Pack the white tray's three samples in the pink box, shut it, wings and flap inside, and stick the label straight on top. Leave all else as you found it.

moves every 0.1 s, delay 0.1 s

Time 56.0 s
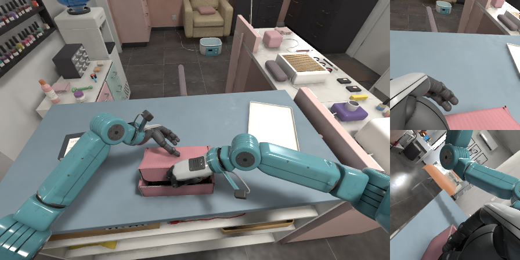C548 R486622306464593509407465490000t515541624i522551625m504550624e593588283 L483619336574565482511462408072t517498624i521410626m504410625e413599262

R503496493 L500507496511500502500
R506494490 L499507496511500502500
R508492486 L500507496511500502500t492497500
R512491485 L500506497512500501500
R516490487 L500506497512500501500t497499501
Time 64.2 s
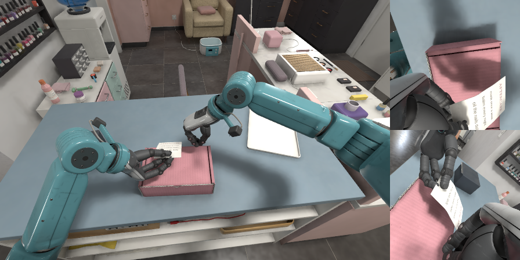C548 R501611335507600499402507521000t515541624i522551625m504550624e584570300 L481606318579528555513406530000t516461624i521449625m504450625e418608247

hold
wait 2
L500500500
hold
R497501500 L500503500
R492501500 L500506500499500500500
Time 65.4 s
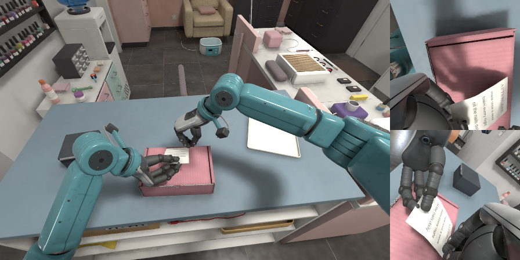C548 R494613335507600498403507521000t515541624i522551625m504550624e578571302 L485612316580531552512408537000t516461624i521449625m504450625e424610246

R484511499 L500510497489500500500t501491497m500504498e511501504
R485512499 L500509497489500500500e515501504
R486512499 L501508497489500499500e515501503
R490513500 L501505498492500500500e511500503
R493514500 L500503499496500500500
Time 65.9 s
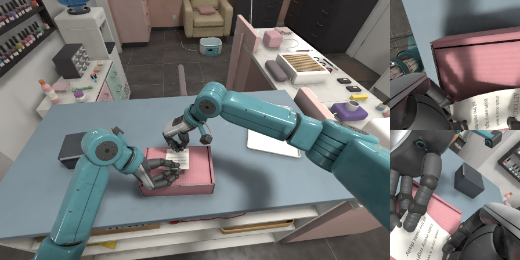C548 R485619335507600499403507522000t515541624i522551625m504550624e570573302 L485618315580540545512416553000t516461624i521449625m504451625e429611248

R497513500
R498509499
R499505500
R500505500
hold
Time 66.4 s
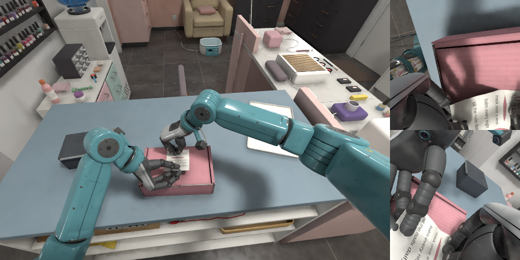C548 R483623335506600499403506521000t515540624i521549624m504549624e568575302 L485618314580541543512418556000t516461624i521449625m504451625e431611248

Rt502512496i499494498m500497499
Rt503523490i498487494m501493497
Rt505532484i497481490m501491495 Lt501494498i500504498m500502498
Ri497481490 Lt500499500i500501500m500501500
Lt500501500i500499500m500499500
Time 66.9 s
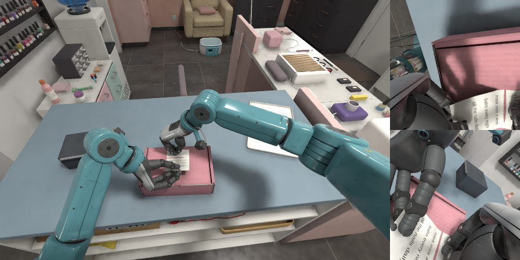C548 R483623335506600499403506522000t514543623i523547624m505548624e568575302 L485618314580541543512418556000t516461624i521449625m504451625e431611248

Lt500501500i500498500m500498500
Lt500502500i500498500m500498500
Lt500503500i500497500m500497500
Lt500507500i500491500m500491500
Rt504524488i498485492m499493496 Lt500505500i500490500m500491500
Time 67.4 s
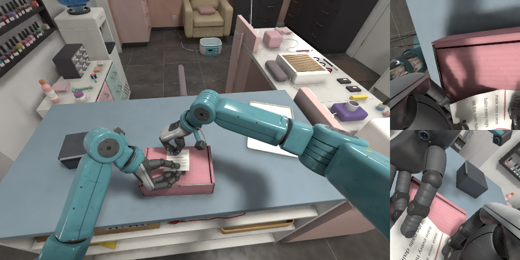C548 R483623335506600499403506521000t514543623i521547624m506548624e568576302 L485618314580541543512418556001t516464624i521447625m504448625e431611248

Rt503517492i499490495m498496498 Lt500502500i500491500m500493500
Rt502509496i500496498m498499500 Li500494500m500497500
Rt501500499i500501500m499502501 L500500498
Rt500498500i499503502m500503502 L500500495i500501500
Ri500503501 L500500490i500503500e504504491
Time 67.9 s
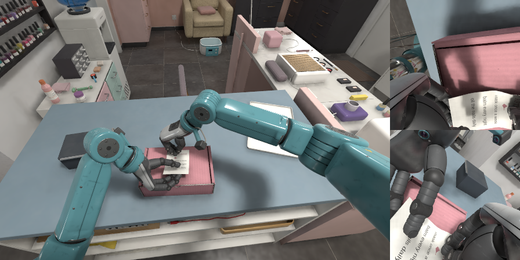C548 R483623335506600499403506521000t513542623i523548624m503548624e568575302 L485618314580541543512418556016t516468624i521435625m504438625e431611248

L500500484t499500500e505505486
Rt501501499 L495498482503500500500i500502500e497505482
L482494486509500501500m500501500e477502479
L470492494514500501500e466499478
Rm500502501 L465492508518500500500e473499480
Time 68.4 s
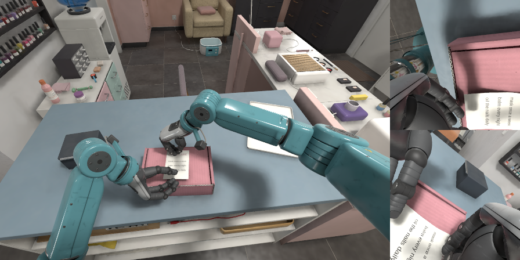C548 R482623335506600499403506521000t513540623i522549624m504549624e568575302 L481617308580539546512415552014t515468624i521438625m504438625e428612241

R502504500t500501500 L468497519518500500500e483499485
L477504524514500501500e490499493
R502504496 L487509521509500501500
R502504488m500501501 L494510513
R502505479 L499507505
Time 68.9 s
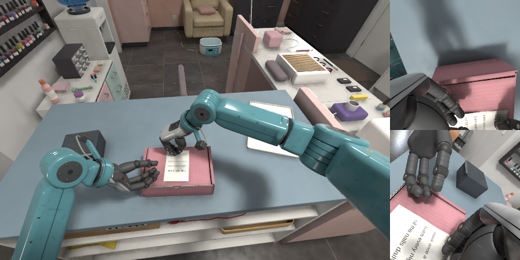C548 R483623334506600499403506522000t513540623i522549624m504549624e569575302 L468616315580527554513405528014t515468624i521439625m504439625e419612234

R502505474 L500504501
R503504471
R503505470i500501501 Lm500498500
R502505471 Lm500497500
R502504475
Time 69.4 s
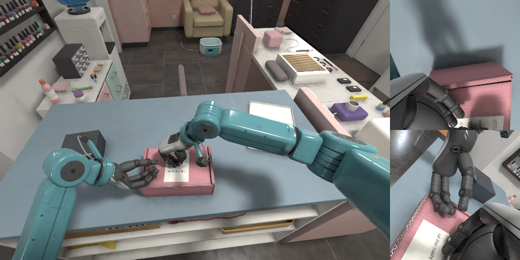C548 R483624322506600499403506522000t513540623i522549625m504550625e573578299 L467618317579527555513405527013t515468624i521439625m504441625e419612234

R502504481m501500500 Lm500496501
R501503497t501502500 Lm500495501
R501503513
R500503526 Lm501495501
R500503532m499500500
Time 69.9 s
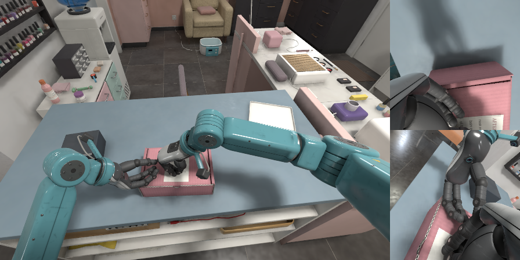C548 R484624317506600499403506521000t513540623i522548625m505549625e574580298 L467618317579527555513405527013t515468624i521439625m504440625e419612235

R500503535e491490507 Lm501495502
R500503534 Lm500494502
R500503528
R501503520t501502499
R501504511
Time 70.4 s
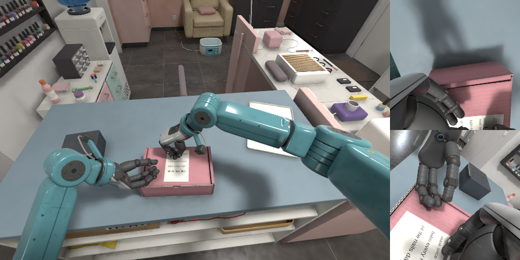C548 R483623333506600498403507521000t513540623i522548625m504548624e569576302 L468618317579527555513405527014t515468624i521439625m505439626e419612235

hold
hold
R501501502 L500499500t500501500i500499500m500494500
R502497502t501498500i501506501m500504501 L500495500t500507500i500493500m499488500
R502490501t500487501i501516502m500512501 L499489500t500512500i500488500m499483499
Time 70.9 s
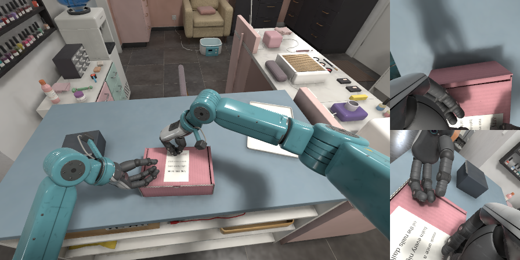C548 R483623335507600499403507521000t513540623i522549625m504549625e568575302 L468617317579527555514405527016t515468624i521438625m504436626e419612235

R505484500t500478501i501527502m500522501 L496484499t500514500i500487500m500480498
R518479498t500479501i500520501m500518500 L486481498i500491500m500492499
R533477497t501487500i499514499m500514500 L474480497m500501500
R546475495m500509500 L464480495m500506501
R552474494i499503499 L457480494
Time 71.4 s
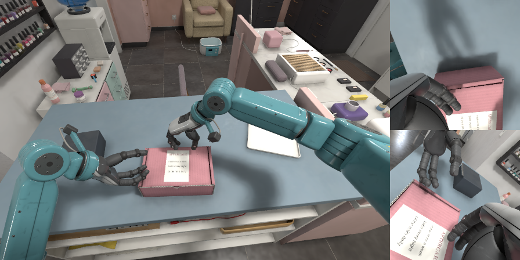C548 R493614334507600499403507522042t514517624i522575626m504573625e576572302 L460609316579527555513405527046t515483624i521424625m504420625e416610237

R555473494 L454481494e466486496
R554474494t501501501 L456481495e455479493
R544479495 L464484496e458477492
R532485497 L474488498e472483494
R517492499 L486495499
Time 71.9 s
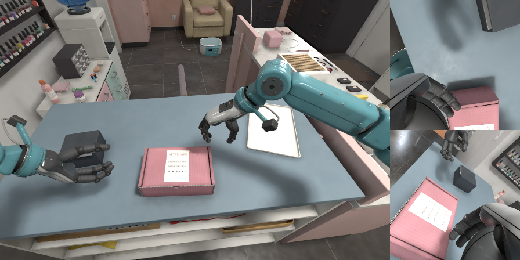C548 R518601331506600499403506522045t515517625i522577626m504577626e599565295 L439599313579527555513405527045t515483624i521423625m504423625e397602235

R506497500
hold
R500500500 L500500500
hold
hold
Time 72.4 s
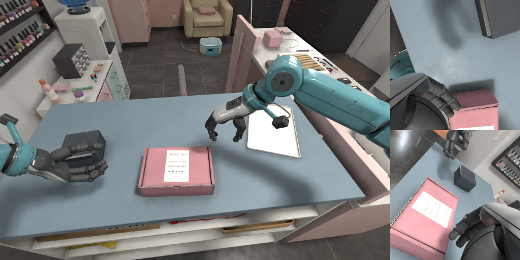C548 R521600331507600499403507522045t515517625i522577626m504577626e602564293 L437598313579527555513405527045t515483624i521423625m504423625e394600234

hold
hold
hold
hold
hold
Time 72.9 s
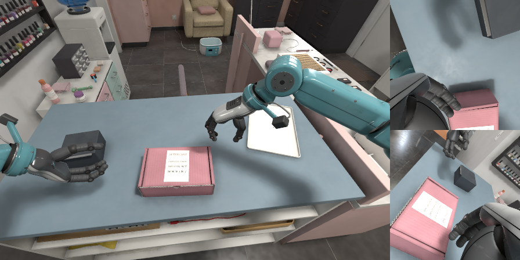C548 R521600331507600499403507522045t515517625i522577626m504577626e602564293 L437598313579527555513405527045t515483624i521423625m504423625e394600234

done
